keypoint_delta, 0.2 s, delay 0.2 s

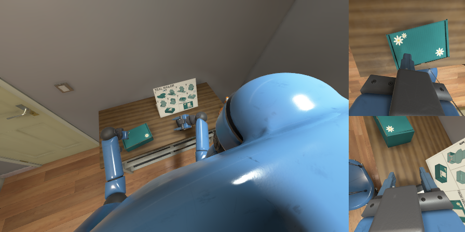R 6 772 425, -74 66 14, -15 -36 92, 67. L -340 764 322, -1 94 33, 100 -1 7, 0. Base. Camera 907, 0 84 54, 100 0 0

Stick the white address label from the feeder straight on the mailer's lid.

R596519488497504535483461508 L500500500 B500500500
